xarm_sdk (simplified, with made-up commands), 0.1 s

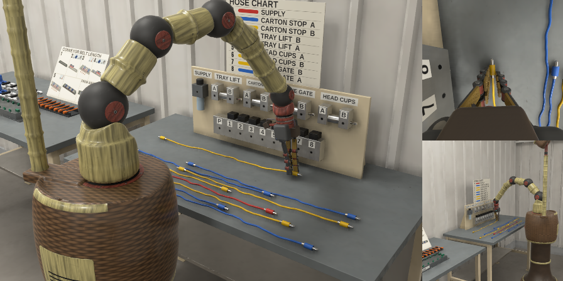R 630 -362 34, -4 -17 -98, -97 24 0, 14. Base. Camera -930 -726 805, 85 37 -38, 39 -92 -2
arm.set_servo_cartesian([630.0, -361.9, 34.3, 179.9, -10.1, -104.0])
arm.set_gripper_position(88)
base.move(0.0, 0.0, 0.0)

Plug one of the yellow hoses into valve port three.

arm.set_servo_cartesian([628.9, -338.6, 55.4, 179.8, -10.1, -97.0])
arm.set_gripper_position(0)
base.move(-0.1, 0.0, 0.0)
